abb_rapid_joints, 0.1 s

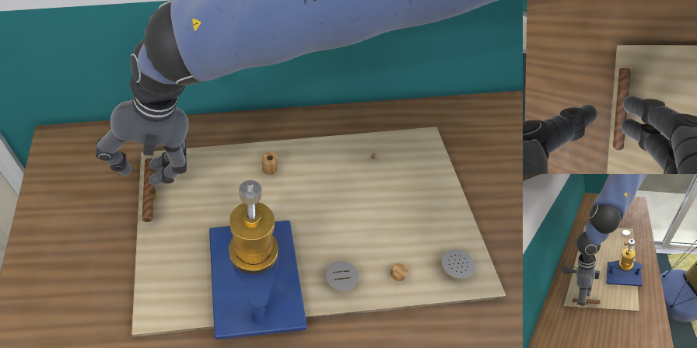R joints 123 5 -146 83 -22 26 -70, 975 45 873, 22 24 -95, -34 -89 -30, 30, tips 0 -27 177, 15 25 178, -15 26 178. Torso joints 548. Camera 424 88 1551, 53 -26 -81, -46 -89 -1
MoveAbsJ [123.2,4.6,-146.2,82.7,-22.1,26.4,-69.6], vmax, fine, tool0;
g_MoveTo 30.3;
Set_thumb [0.0,-27.2,176.6];
Set_index [15.2,25.4,178.2];
Set_middle [-15.2,25.8,178.2];
Set_torso [547.5];

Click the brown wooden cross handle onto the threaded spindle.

MoveAbsJ [122.9,4.8,-145.9,82.9,-22.5,25.9,-69.9], vmax, fine, tool0;
g_MoveTo 30.8;
Set_thumb [0.0,-27.5,176.7];
Set_index [15.2,25.9,178.6];
Set_middle [-15.2,26.1,178.6];
